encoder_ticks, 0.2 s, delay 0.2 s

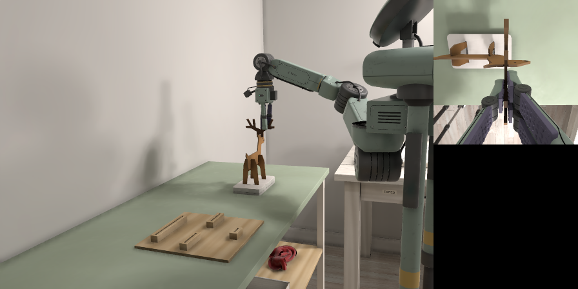R joints 64 113 -75 67 -73 111 -4, 733 -265 234, 0 0 -100, 21 -98 0, 3. Torso joints 570. Base. Camera -103 1152 452, 60 -78 -17, -80 -60 -4
2779,3333,1191,2807,1213,3315,2006,3,570,0,0,2048

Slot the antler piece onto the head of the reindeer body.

2786,3323,1187,2825,1210,3305,2012,0,570,0,0,2048
